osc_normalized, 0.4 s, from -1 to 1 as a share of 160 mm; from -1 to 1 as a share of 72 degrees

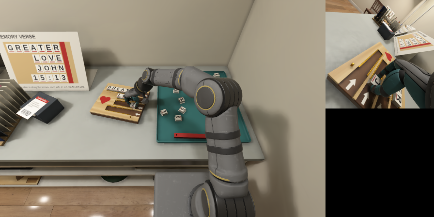R 495 307 38, 0 0 -100, 23 97 0, 12, tips 13 22 105, 13 55 106, 6 38 53. Base. Head 0 53. Camera 14 159 634, 61 0 -79, 0 -100 0

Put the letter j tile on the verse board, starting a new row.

[0.004, 0.023, 0.001, 0.000, 0.000, 0.000, 1.00, 0.000, -0.022, 0.004, -0.002, 0.020, 0.005, 0.000, 0.000, 0.000, 0.000, 0.000, 0.000, 0.000, 0.000]
